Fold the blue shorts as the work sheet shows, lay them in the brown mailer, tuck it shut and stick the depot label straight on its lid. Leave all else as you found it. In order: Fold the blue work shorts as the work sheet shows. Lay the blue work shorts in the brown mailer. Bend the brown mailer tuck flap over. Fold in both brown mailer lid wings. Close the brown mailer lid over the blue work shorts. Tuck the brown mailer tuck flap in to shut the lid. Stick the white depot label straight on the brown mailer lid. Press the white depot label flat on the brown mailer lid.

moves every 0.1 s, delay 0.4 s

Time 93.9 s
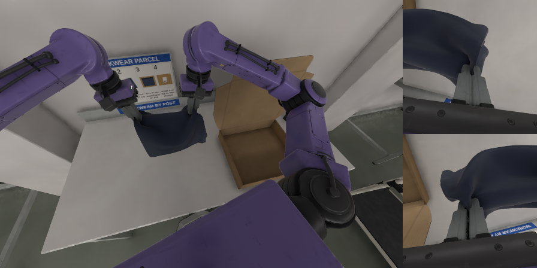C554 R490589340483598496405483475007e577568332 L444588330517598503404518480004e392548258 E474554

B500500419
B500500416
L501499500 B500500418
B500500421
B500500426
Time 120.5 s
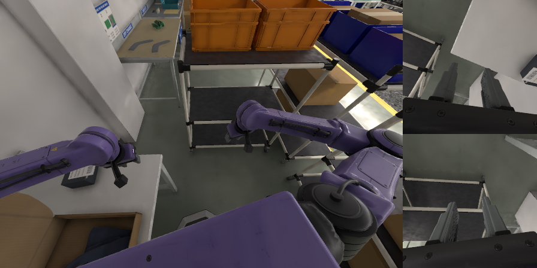C554 R534630337493597525404500471039e619580291 L431623306492597525404500471040e370559245 E483554

B500500592
B500500593
B500500593
B500500592
B500500592
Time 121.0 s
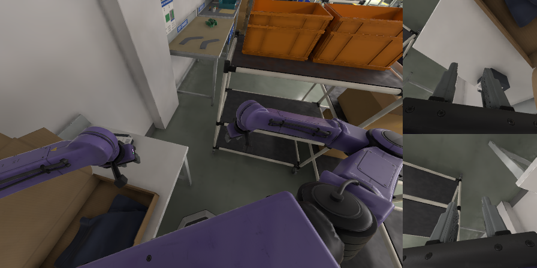C554 R534630337493597525404500471039e617580294 L431623305492597525404500471040e370559241 E483554

B500500590
B500500588
B500500585
B500500582
L501500500 B500500578
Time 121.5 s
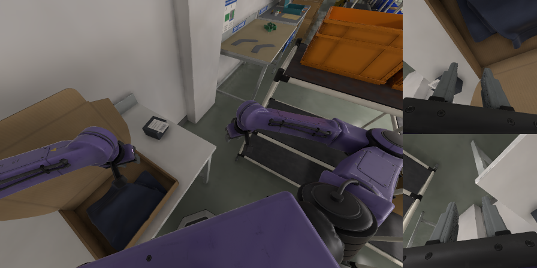C554 R534630337493597525404500471039e619580291 L431623305492597525404500471040e370559245 E483554

B500500574
B500500570
B500500564
B500500558
R501500499 B500500552
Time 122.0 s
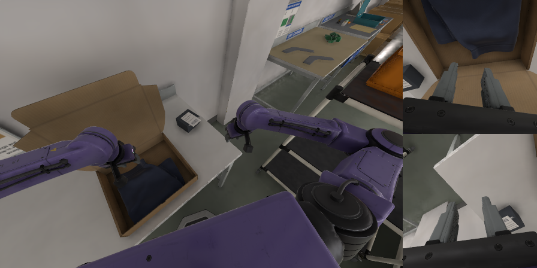C554 R534630337493597525404500471039e619580291 L431623305492597525404500471040e370559244 E483554

B500500547
B500500540
R501500500 B500500533
L501500501 B500500526
B500500519
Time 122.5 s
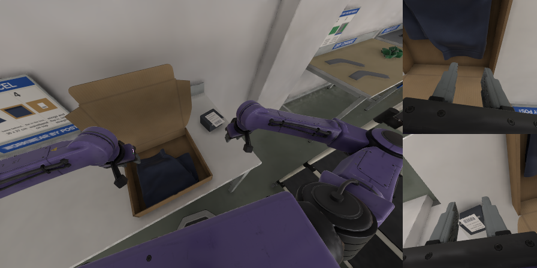C554 R534630337493597525404500471039e617580294 L432623306492597525404500471040e370559241 E483554

R501500500 B500500512
hold
hold
hold
B500500500 E503500
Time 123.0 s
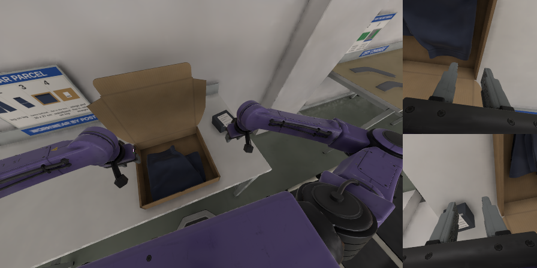C554 R535630337493597525404500471039e617580294 L432623306492597525404500471040e370559241 E483554

E518500
E538500
E550500
E543500
hold
hold
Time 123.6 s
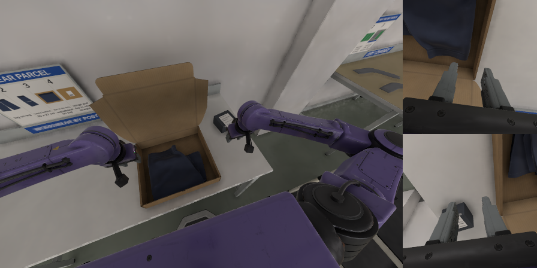C554 R536630337493597525404500472039e618579292 L433623307493597525404500472040e370559243 E484554

hold
hold
hold
hold
L506504497494502498500
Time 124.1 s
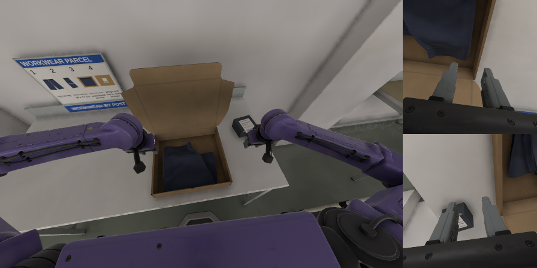C554 R554630328498597526400500490039e627579270 L447623318497597526401500490040e374559266 E494554

L513508495488504497500
L518512492483506495500
L521513492480507495500
L521513491479508494500
L521513491479508494500
L521513491479508494500e515509523
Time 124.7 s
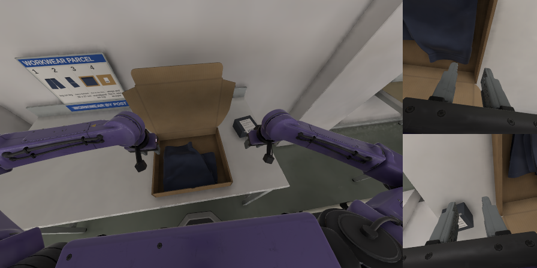C554 R555630328498597526400500491039e627579269 L450624317500598517400501493040e376559270 E494554

L521513491479507494500
L521512491479507494500
L520511491480507494500
L515508493485505496500
hold
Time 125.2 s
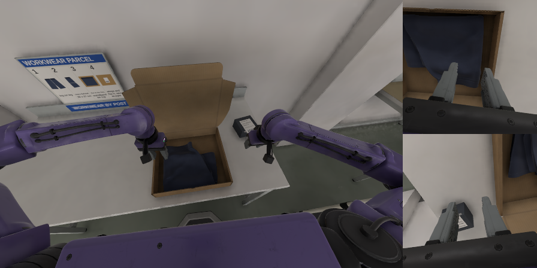C554 R555630328498597526400500491039e627579269 L457629314507599493400507501040e381559276 E494554

hold
hold
hold
hold
L492492504496495496496
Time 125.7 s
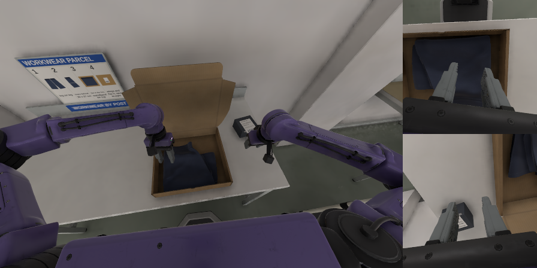C554 R555630328498597526400500491039e627579269 L463632311511595471401513506040e387563284 E494554

L485483507492490493500
L477475510489485489500
L474471511488483488500
L473470512487482487500e480504477
L473470512487482488500
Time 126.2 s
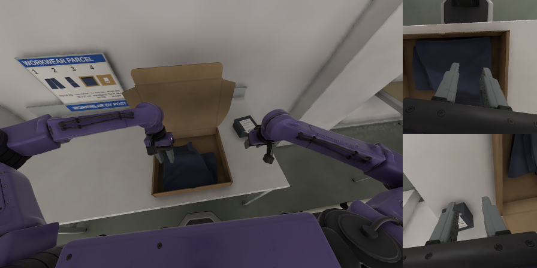C554 R555630328498597526400500491039e627579269 L462632311513594470401515504036e387563284 E494554

L474470512486482488500
L474470513486482488500
L473469513486482487500
L473469514486482487500
L473469514486482487500
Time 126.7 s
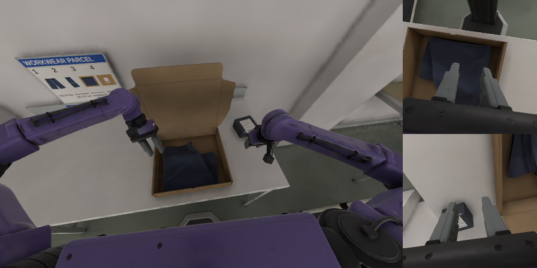C554 R555630328498597526400500491039e627579269 L452620316537584460407529477036e378564274 E494554

L473469514486482488500
L473469514487482488500
L473469515487482488500e493505488
L473469515487482488500e494505490
L472469515486482487500
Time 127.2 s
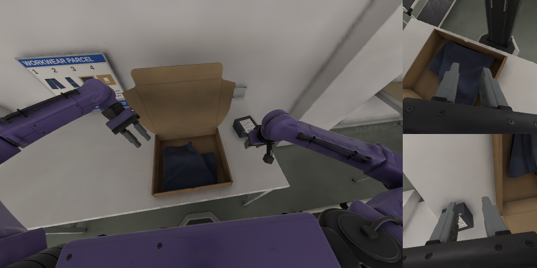C554 R555630328498597526400500491039e627579269 L443610321557570457420536453036e375563270 E494554

L472468515486482487500
L473469517486482487500
L478470521487482488500
L484473526487483488500
L489475530487483488500
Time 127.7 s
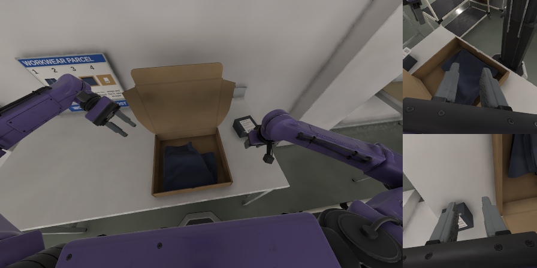C554 R555630328498597526400500491039e627579269 L432597327578551463442537427036e372564265 E494554

L491476533487483488500
L491477534487482488500
L491476534487482488500
L491476534487482488500
L491476533487482488500
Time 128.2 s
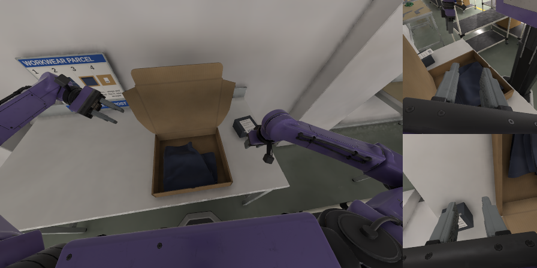C554 R555630328498597526400500491039e627579269 L426587335590534474463531412036e373564265 E494554

L491477534487482488500
L491478535487483488500
L494483538489484489500
L498489540490486490500
L501494542491487492500
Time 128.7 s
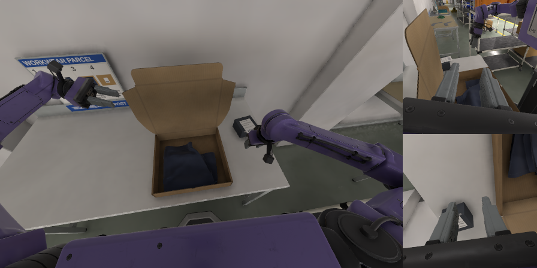C554 R555630328498597526400500491039e627579269 L422579348598516491488518402036e374564269 E494554

L503496541492489493500
L503498531494492495500
L502499519497495497500
hold
hold
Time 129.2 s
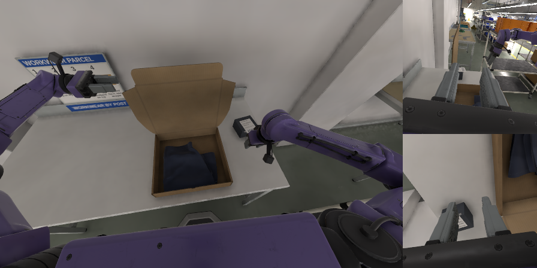C554 R555630328498597526400500491039e627579269 L421573364599503510510503401036e379565275 E494554

hold
hold
L515501502500500500494
L529501504500500500486e500501500
L540501505
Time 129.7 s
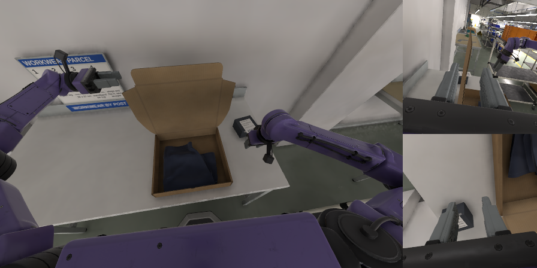C554 R555630328498597526400500491039e627579269 L421573368599500514514500401036e381566278 E494554

L542500505500500500488
L535500505
L525499503
L514500502
hold
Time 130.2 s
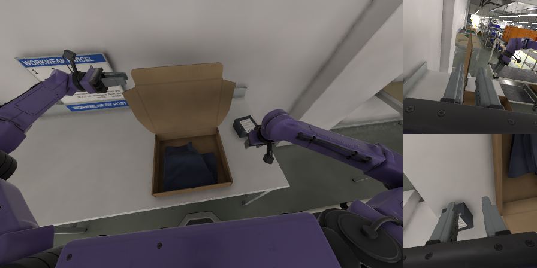C554 R555630328498597526400500491039e627579269 L429573369599500514514500401010e381566278 E494554

hold
L500500500500500500503
L500500500500500500503
L500500500500500500495
hold
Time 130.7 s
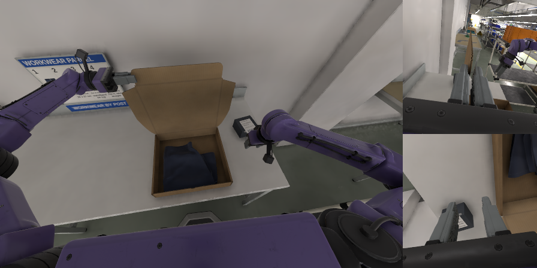C554 R555630328498597526400500491039e627579269 L437573370599500514514500401010e382565279 E494554

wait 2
L500500497507500501500
L501500495514500502500
L501500493521500503500
L501501493524500503500
L501501492525500504500
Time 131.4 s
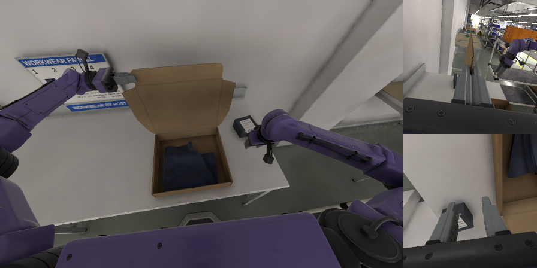C554 R555630328498597526400500491039e627579269 L437573370599500514514500401005e382565279 E494554

L501502492525500504500
L501503492525500504500
L501504493525500504500
L501505494525500504497
L501505494526500504505
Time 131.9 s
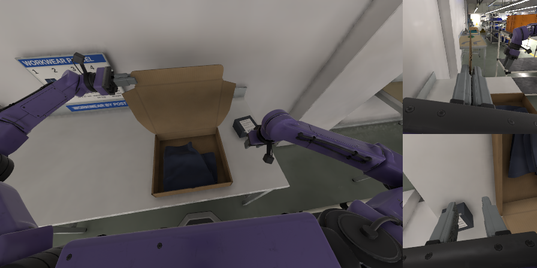C554 R555630328498597526400500491039e627579269 L438573368599500514514526405007e380566277 E494554

L501505495526500504510
L501506495527500504500
L501506494526500504492
L501507494525500504500
L500508495525500505500
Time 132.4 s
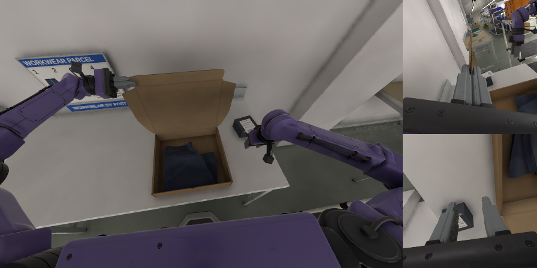C554 R555630328498597526400500491039e627579269 L438575365599500515512558419015e377567274 E494554

L500507497525500504500
L500506498519500503500
L500505499512500502497
hold
hold
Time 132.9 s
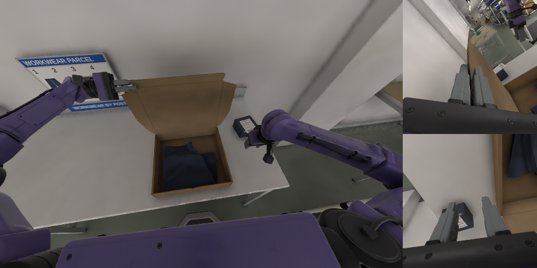C554 R555630328498597526400500491039e627579269 L438576363599500514509579439010e376568272 E494554

hold
hold
L500502501508500502500
L500503500516500503500
L500504499523500504500
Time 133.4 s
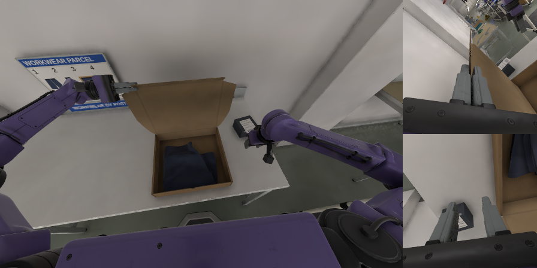C554 R555630328498597526400500491039e627579269 L438577363599500514508586450007e376569272 E494554

L500505499526500504500
L500505499527500504500e498509497
L500506499528500504500
L500507498528500504500
L500507499528500505500
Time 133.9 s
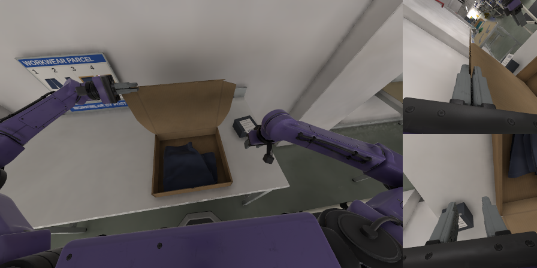C554 R555630328498597526400500491039e627579269 L438578362599500514505594466007e375570271 E494554

L500508499528500505500
L500508500528500504500
L500509500528500504500
L500509501527500504500
L500509501527500505500
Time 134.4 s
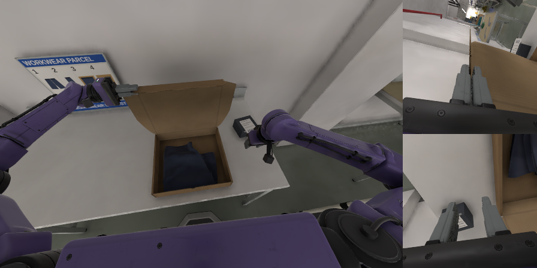C554 R555630328498597526400500491039e627579269 L438581362599500514500600500007e375573271 E494554

L499509502527500505509
L499509502527500505500
L499510503527500504507
L499510504527500504500
L499510505526500504500
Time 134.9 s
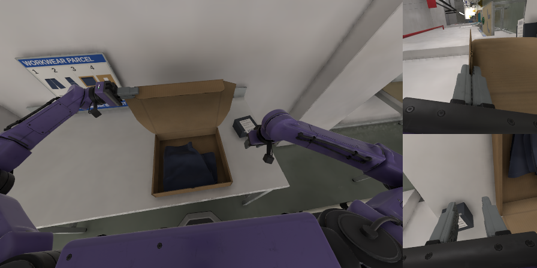C554 R555630328498597526400500491039e627579269 L438583362599500514496595530006e375575271 E494554

L499508504519500503509
L499506503511499503490
L500505501505499502508
hold
hold
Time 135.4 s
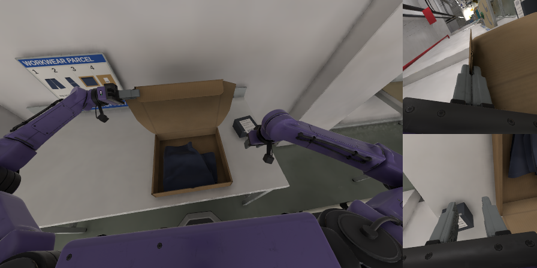C554 R555630328498597526400500491039e627579269 L438586363599499514492577563006e376577272 E494554

hold
hold
L500500501500500500500
hold
hold
hold
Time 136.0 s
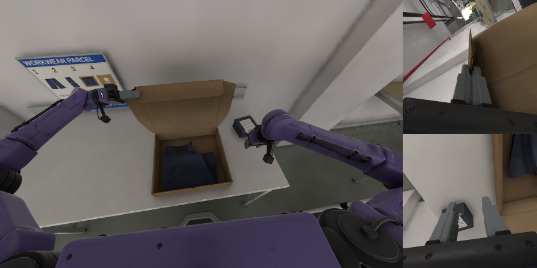C554 R555630328498597526400500491039e627579269 L438587363599500515490574567005e376577272 E494554

hold
L500501500494500499515
L500500499488500499535
L500499498482500498500
L500497498479500497516
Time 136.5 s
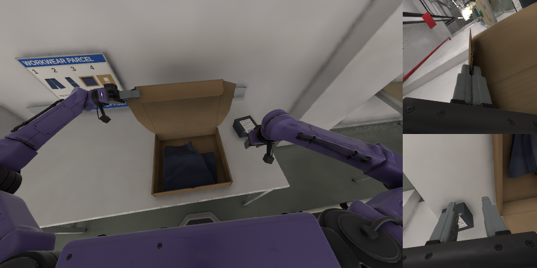C554 R555630328498597526400500491039e627579269 L438586363599500515490574567005e376577272 E494554

L500494498477500497500
L500494498478500497500
L500495498483500498500
hold
hold
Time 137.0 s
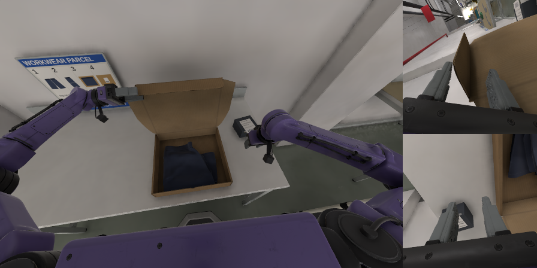C554 R555630328498597526400500491039e627579269 L438586362599500515492585553057e376576271 E494554

hold
hold
hold
R500497508503495502500 L494501499500500500483
R499494516506490505500 L489501498
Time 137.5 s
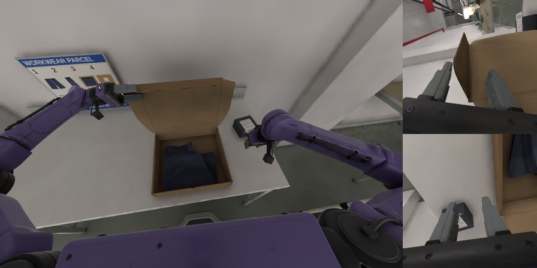C554 R555630328498597526400500491039e627579269 L438584362599501515494593537057e375575271 E494554

R499492524509486507500 L484502497
R499491527510484509500 L481502497
R498491527510484509500 L480502497
R499490527510483509500 L481502498
R499490527510483509500 L482501498
R500489528510483509500 L483501498501500500500
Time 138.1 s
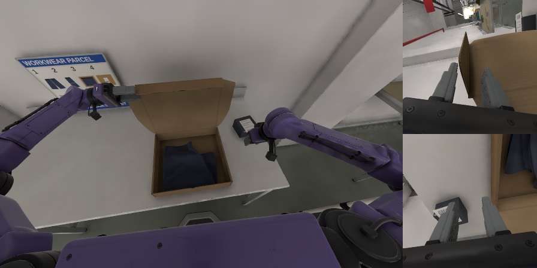C554 R554629333489594532402496479039e628578266 L435585361599500515494593537040e374575270 E494554

R498489529511483509500 L482505498506500504500
R496488532511483510500 L482509500511499508500
R494488534512482510500 L482513501515499512500
R493487535512482510500 L483514502517499514500
R493487535512482510500 L483515502518499514500
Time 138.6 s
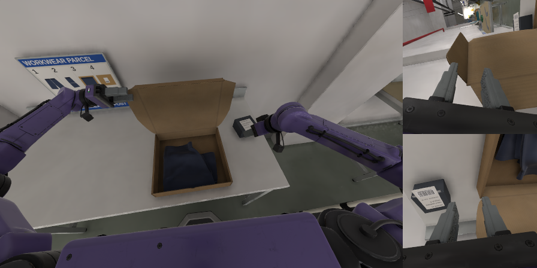C554 R554625342473588538409489460039e629576263 L428585361599501515494593537040e374575269 E494554

R494487534512482510500 L483515503519499515500
R494487534512482510500 L483515503519499515500
R493487534512481510500e492514518 L483515503519499515500
R493487533512481510500e490518520 L483515503518499515500
R493487532512482510500e488517523 L483515504518498514500
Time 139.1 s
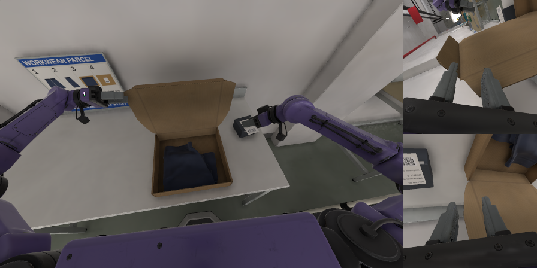C554 R552621355453578541423486438039e629577265 L422590361598512517481582554040e374574268 E494554

R493489530511483510500e487519522 L487516505518498514500
R492491528510485509500e486516523 L491518506518498514500
R491493526509487508500e485514524 L494519507518499515500
R490494525508488507500e484510525 L496520508519499515500
R490494525508488507500 L496520508519499515500
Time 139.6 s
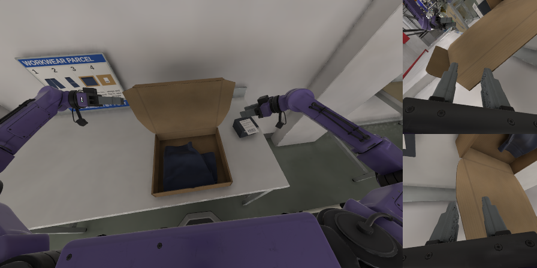C554 R549616367434565538442488420039e626582272 L416596362594525523466561571040e373574266 E494554

R490495524508488506500 L496520508519498515500
R491495524508488506500 L496519508518498515500
R491495524508488506500 L496519508518498515500
R491495524507488507500 L497519508518498514500
R491495523507488507500 L496519508518498514500
